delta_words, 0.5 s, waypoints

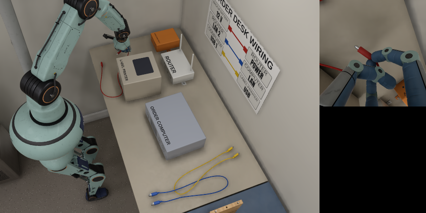R -212 1228 1219, -12 94 33, 69 -16 70, 14, tips 0 28 101, 8 1 135, -8 1 135. Base. Camera 1308, 1 83 56, 100 -1 0

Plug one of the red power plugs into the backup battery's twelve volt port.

R right 40 away 22 tipaway 1 ccw 32 tipright 14 close 14t500500499i489499494m511498493 B499500500
